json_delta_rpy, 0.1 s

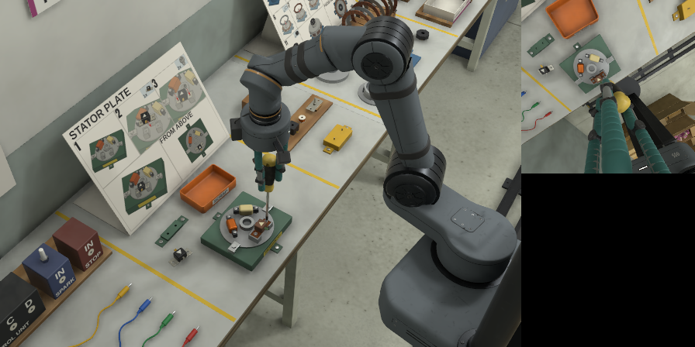R 510 89 209, 3 -7 -100, 30 -95 7, 38. Base. Camera -126 826 1274, 45 -51 -73, -74 -67 1

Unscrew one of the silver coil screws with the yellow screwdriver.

{"arm": {"position": {"x": 0.1, "y": -0.6, "z": 0.0}, "rotation": {"roll": 0.0, "pitch": 0.1, "yaw": -11.6}, "grip": 0.17}}
